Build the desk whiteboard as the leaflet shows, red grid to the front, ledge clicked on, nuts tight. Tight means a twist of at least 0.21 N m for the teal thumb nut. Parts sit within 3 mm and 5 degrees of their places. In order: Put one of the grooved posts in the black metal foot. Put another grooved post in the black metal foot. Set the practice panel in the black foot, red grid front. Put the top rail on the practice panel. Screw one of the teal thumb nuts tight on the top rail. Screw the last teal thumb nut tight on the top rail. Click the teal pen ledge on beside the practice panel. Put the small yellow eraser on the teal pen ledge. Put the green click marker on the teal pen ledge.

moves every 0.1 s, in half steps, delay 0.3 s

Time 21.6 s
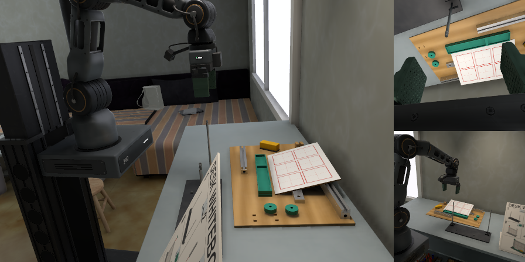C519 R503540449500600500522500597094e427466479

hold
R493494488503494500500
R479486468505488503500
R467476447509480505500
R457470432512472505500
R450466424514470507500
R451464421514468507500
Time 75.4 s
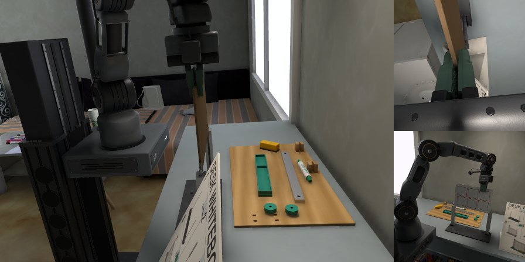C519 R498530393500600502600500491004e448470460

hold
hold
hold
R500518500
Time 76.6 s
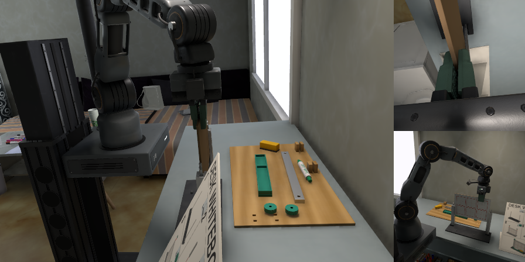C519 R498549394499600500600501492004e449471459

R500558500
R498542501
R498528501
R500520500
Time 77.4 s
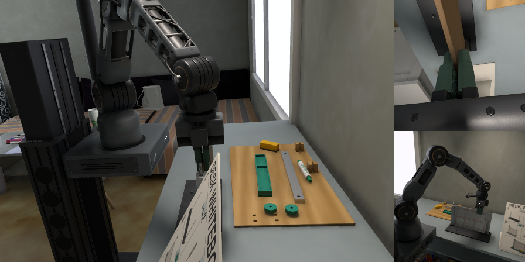C519 R498570394500600500600500492004e454475452

R498502501500500500517
hold
hold
hold
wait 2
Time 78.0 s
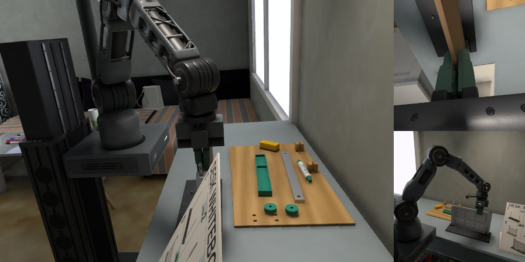C519 R498571395500600501600500492004e455476451

hold
hold
R502472499
R503446501500498500522
R508436509500488500500
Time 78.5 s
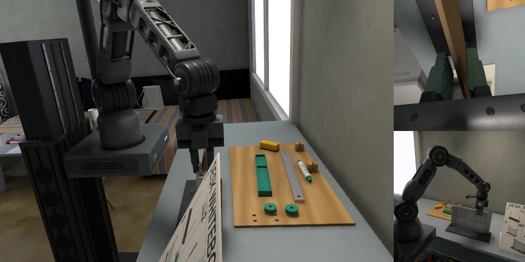C519 R498571395500600501600500493021e455476451

R515448516500478500500
R523472521500470500500
R528498525500464500500
R528512525500462500500
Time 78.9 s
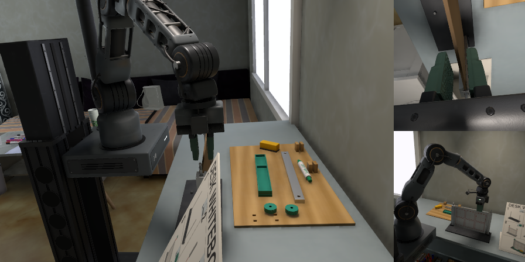C519 R498562395500600501600500496021e453473455

R526516526500462500500
R526516526500462500500
R529516527500462500500
R528516525500464500500
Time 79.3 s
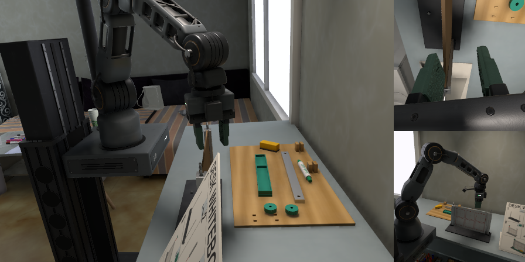C519 R504560400499600500598501522043e454473457

R526516526500464500500
R526514526500462500500
R526514526502462499500
R526516526502462499500
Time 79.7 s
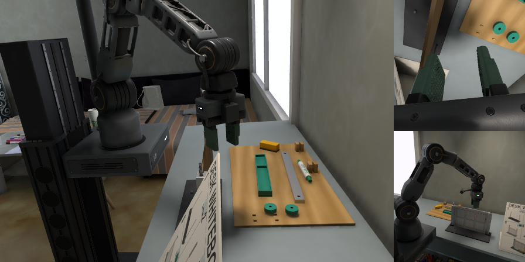C519 R510563406499600500587501549043e457473458

R526516526500464500500
R528514525500464500500
R528514525500462500500
R526516526500462500500
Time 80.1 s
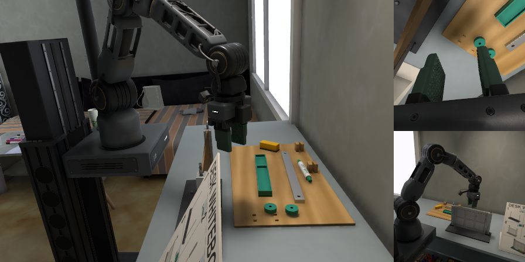C519 R516567412499600500570500572043e460474459

R526516526500462500500
R526516526500462500500
R528514525501464497500
R528514525501464497500
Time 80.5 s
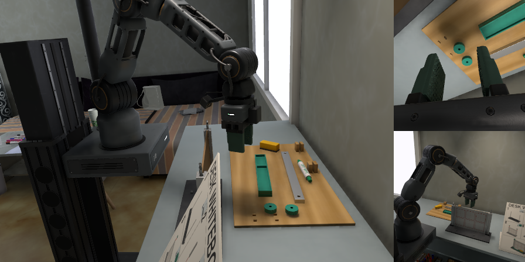C519 R522570417499600500547501588043e463476460

R527514528500462500500
R526516526500462500500
R528516525500462500500
R528516525500462500500
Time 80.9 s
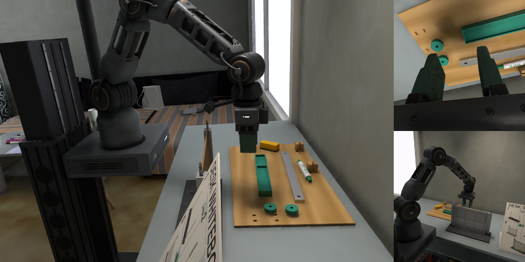C519 R528573423500600500520500598043e467478461

R526514526500464500500
R526514526500464500500
R526516526500462500500
R528516525500462500500
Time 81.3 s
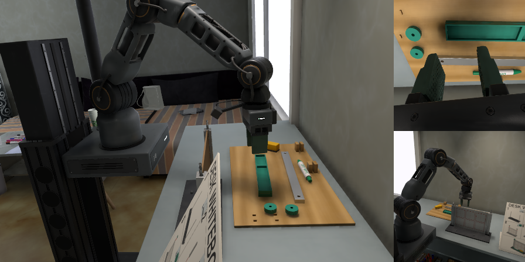C519 R534577429499600500490500600043e472480462

R526516526502464499500
R526514526502464499500
R528514525500462500500
R528516525500462500500
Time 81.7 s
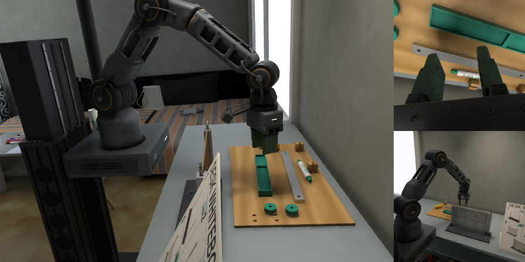C519 R540580434499600500463500593043e476483464

R526516526500462500500
R526516526499464498500
R526516526499462498500
R526514526500462500500
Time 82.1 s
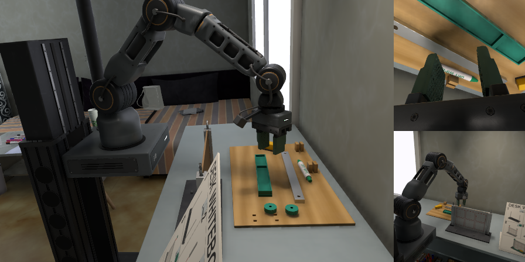C519 R546584440499600500438500578043e481486465

R526514526500462500500
R528516525500464500500
R528516525500464500500
R526516526500462500500
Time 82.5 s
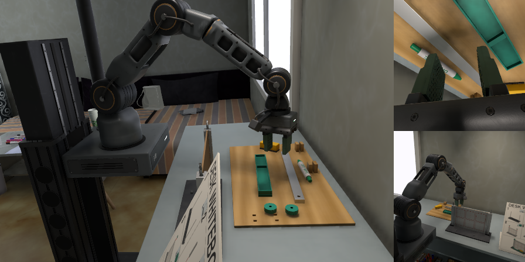C519 R551587446500600499418500557043e485489467

R526514526502464499500
R523512521502470499500
R517510515500478500500
R508504509500488500500
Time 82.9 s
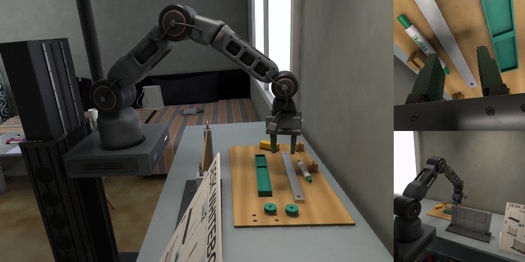C519 R557590451499600499407500536043e489494470

R502502503500496500500
hold
hold
R500504478500500500491
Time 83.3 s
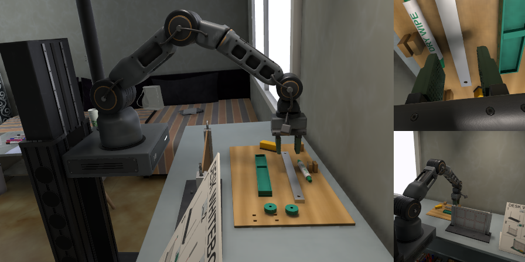C519 R561593455499600500401499515043e492497471

R502512458
R501526461
R501538476
R501544487
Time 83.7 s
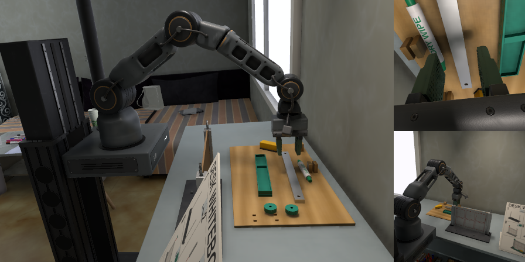C519 R561593452500600500401500515043e492497470

R500546496
R500542500
R500536500
R500522500
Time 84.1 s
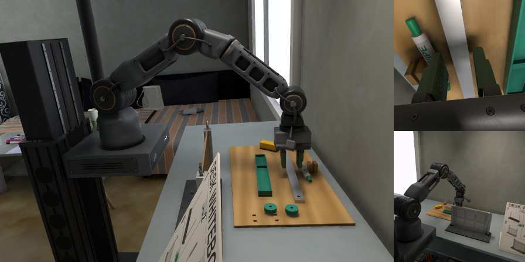C519 R562602447499600500401499515034e495503466

hold
hold
R500500500500500500467
hold
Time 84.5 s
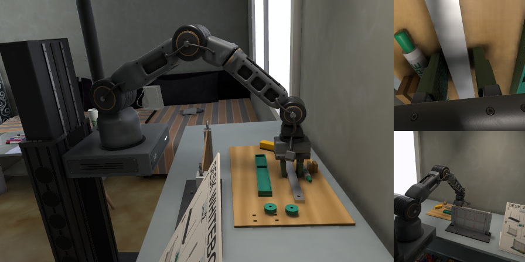C519 R561608447499600500401499515034e497507466

hold
hold
hold
hold
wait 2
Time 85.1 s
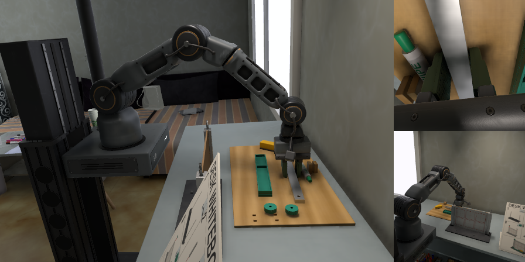C519 R561608447499600500401500515024e497507466

R500474500
R497446499
R486426490
R473420477
R457422463500498500500
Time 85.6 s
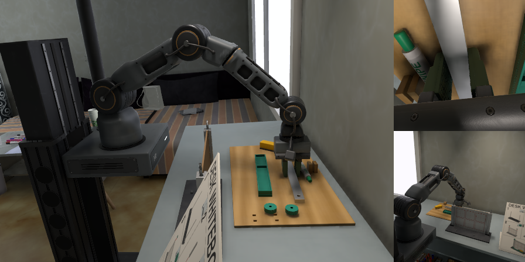C519 R561606447499600500401499515023e496506466

R444428453
R439432449500498500500
R439432449
R437432450501498502500
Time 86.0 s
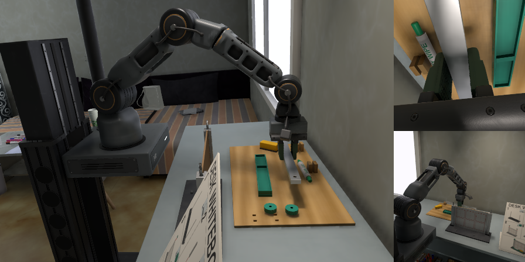C519 R556590443500600500401500514023e488494465

R439432449499496503500
R439432449498496501500
R439432449
R439432449500498500500
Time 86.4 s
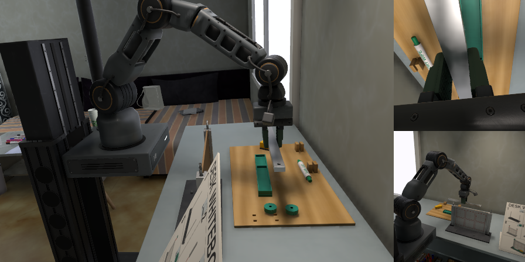C519 R542575432500600500401500513023e476483463

R440434451
R441434450501498502500
R443436451501496502500
R454448461
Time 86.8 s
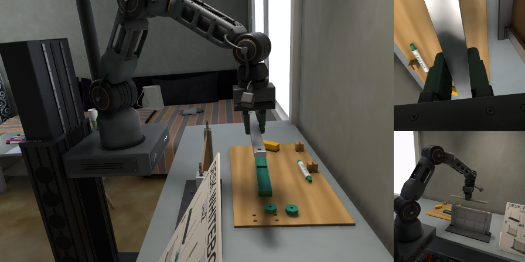C519 R529560420500600499401500510023e464475463

R466462472498498501500
R483480485
hold
hold
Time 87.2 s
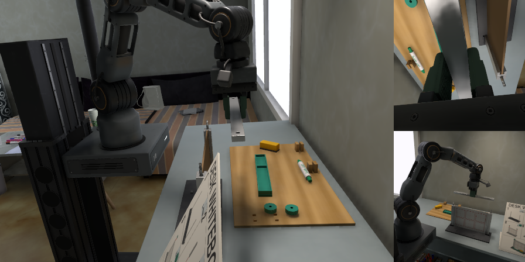C519 R517547410500600500400500508023e455471463

R500500500
R496502500
R477514501
R454528503
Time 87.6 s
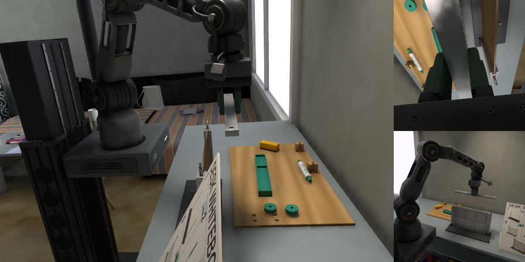C519 R515544409499600500400499508023e454471463

R437536505
R431542507
R451542505
R478536502
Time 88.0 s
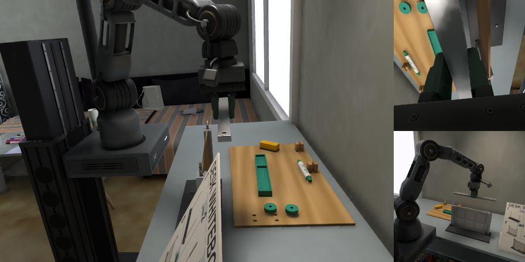C519 R510548409499600500400499508023e452470464

R496530500
R500524500
R500512500
hold
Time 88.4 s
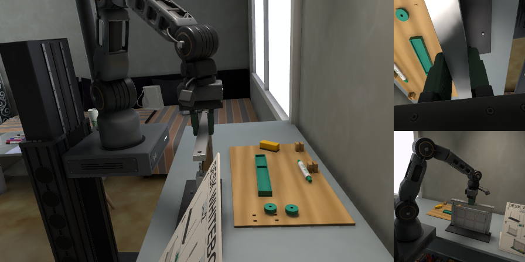C519 R499556410500600500400500508023e448468465

hold
R500504500
R500510500
R499514498
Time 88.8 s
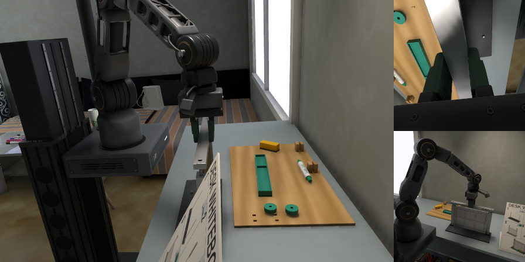C519 R499560410499600500400499508023e449469464

R499512498
R500508500
hold
hold
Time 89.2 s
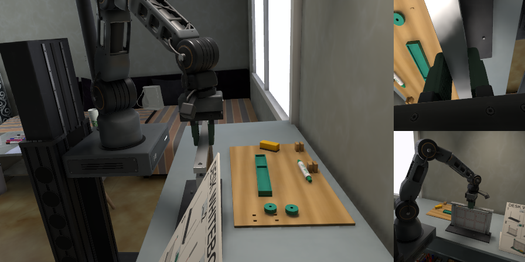C519 R499562410499600500400499508023e449469464

hold
R500506500
R500512500
hold
hold
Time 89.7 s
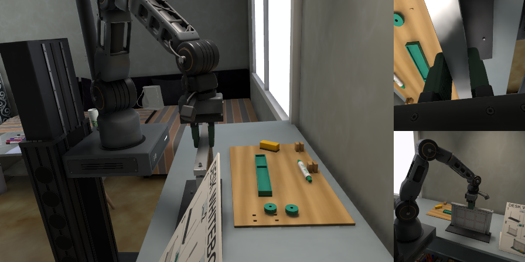C519 R499563410499600500400499508023e450469463

R500500500
hold
R500500500500500500513
hold
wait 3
